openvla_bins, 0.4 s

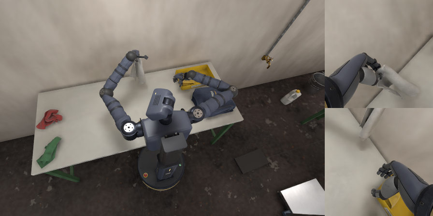R 133 -214 1478, -5 50 86, -66 -67 35, 49, tips 15 15 124, 21 79 125, 4 79 125, -13 79 121, -28 82 109. L -204 -393 1382, -4 31 95, -4 95 -31, 3, tips 14 -42 122, 21 -59 125, 4 -60 125, -13 -54 122, -27 -56 109. Base. Camera 2170, 5 -50 -87

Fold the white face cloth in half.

128 128 128 128 128 128 131 128 128 128 128 128 128 128 128 128 128 128 128 128 128 128 128 128 128 128 128 128 2 128 128 128 128 128 128 128 128 128 128 128 128 128 128 128 128 128 128
